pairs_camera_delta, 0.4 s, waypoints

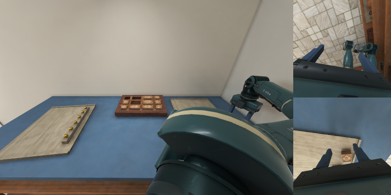R 514 112 579, -1 87 49, 35 46 -81, 67. L -379 370 6, -1 87 50, 54 -41 73, 110. Base. Head -57 30. Camera 472, 0 -87 -50

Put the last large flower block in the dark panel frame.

R: position x=-2 y=-1 z=+0 rotation rx=+0.0 ry=+0.1 rz=-0.2 | L: position x=-2 y=+1 z=+1 rotation rx=+0.0 ry=+0.1 rz=-0.2 | base forward=+69 left=+44 turn_left=+0.1 | head pan=+0.2 tilt=-0.1
